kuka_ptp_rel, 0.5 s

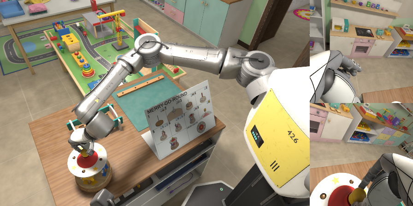R joints 80 47 -87 78 -125 65 -95, 743 -207 231, 0 1 -100, 90 -43 -1, 14, tips 15 29 134, 16 72 135, 7 47 72, -10 43 64. L joints 66 58 -27 100 -107 83 -84, 658 139 558, 13 -73 -67, -86 -42 30, 104, tips 9 10 133, 25 -112 135, 7 -113 135, -11 -113 131. Torso joints 851. Base. Camera 540 265 1009, -13 -67 -73, -99 16 3

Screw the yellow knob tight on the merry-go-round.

R: PTP_REL {A1 0.69, A2 -16.84, A3 4.11, A4 -28.93, A5 8.14, A6 29.68, A7 35.05}
R: GRIP(0.0)
R: SET_middle({middle_x 0.1, middle_y 1.0, middle_z -2.8})
R: SET_ring({ring_x -1.0, ring_y 1.2, ring_z -1.9})
L: PTP_REL {A1 -0.02, A2 0.06, A3 0.04, A4 0.12, A5 0.03, A6 0.02, A7 0.07}
